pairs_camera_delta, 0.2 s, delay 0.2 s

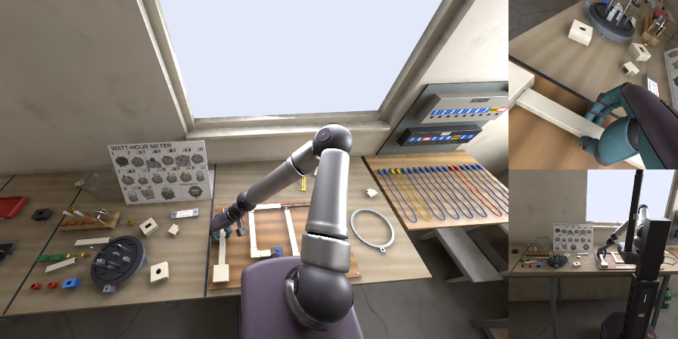R -137 290 791, 1 76 65, -100 6 -6, 17, tips 16 31 124, 24 63 125, 7 63 123, -10 43 56, -22 42 51. Base. Head -4 51. Camera 1672, 0 -63 -77

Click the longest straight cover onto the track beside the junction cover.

position x=-5 y=-12 z=-20 rotation rx=-0.3 ry=-0.1 rz=-0.5 grip=+26 thumb thumb_x=+0 thumb_y=-20 thumb_z=+0 index index_x=+0 index_y=+20 index_z=+1 middle middle_x=-1 middle_y=+20 middle_z=+1 ring ring_x=+0 ring_y=-2 ring_z=+4 little little_x=+1 little_y=-2 little_z=+4 | base forward=+0 left=+0 turn_left=+0.0
